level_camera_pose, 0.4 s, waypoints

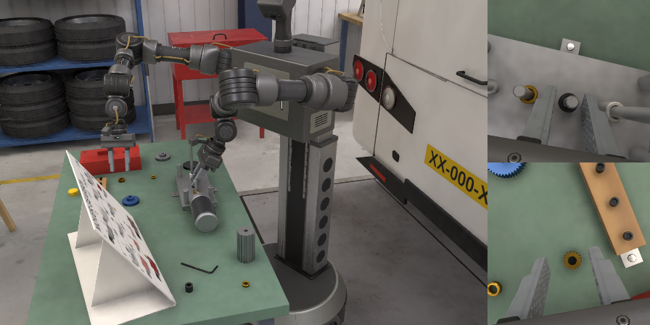R -440 737 1446, 2 94 -34, -100 0 -6, 41. L -171 751 1373, -51 85 -13, -24 0 97, 27. Base. Camera 1633, 0 45 90, 100 1 0
R390684611502594466400500494041 L457688593449585487476500597027 B500500500

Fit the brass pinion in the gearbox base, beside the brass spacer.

R390692611502594467400500494041 L458674592449585487476500597027
